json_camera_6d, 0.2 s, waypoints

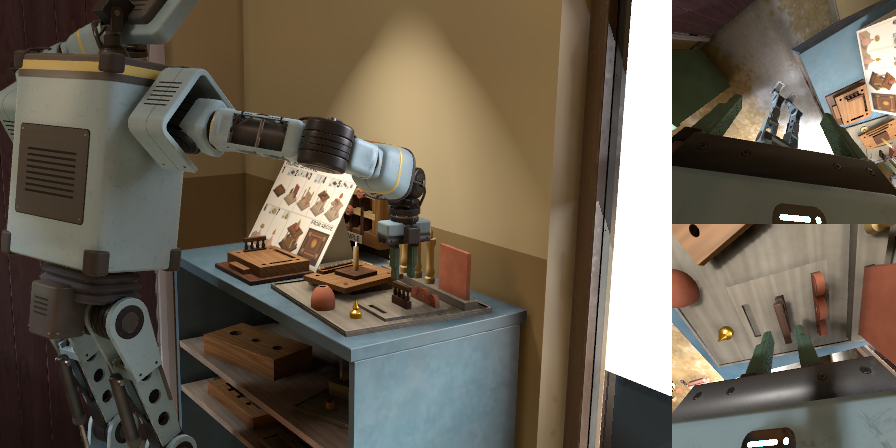R 151 111 1959, -1 98 21, 90 -8 43, 30. L -548 -321 2400, 0 98 21, 99 4 -16, 110. Base. Camera 610, 0 -98 -21
{"right": {"position": [0.151, 0.111, 1.959], "rotation": [-0.440, -0.189, 0.878, 0.898, -0.081, 0.433], "gripper": 0.030}, "left": {"position": [-0.548, -0.321, 2.400], "rotation": [0.167, -0.204, 0.965, 0.986, 0.035, -0.163], "gripper": 0.110}, "base": [0.000, 0.000, 0.000]}

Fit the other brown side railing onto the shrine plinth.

{"right": {"position": [0.151, 0.115, 1.960], "rotation": [-0.439, -0.187, 0.879, 0.899, -0.084, 0.430], "gripper": 0.030}, "left": {"position": [-0.549, -0.321, 2.400], "rotation": [0.167, -0.204, 0.965, 0.986, 0.035, -0.163], "gripper": 0.110}, "base": [0.000, 0.000, 0.000]}
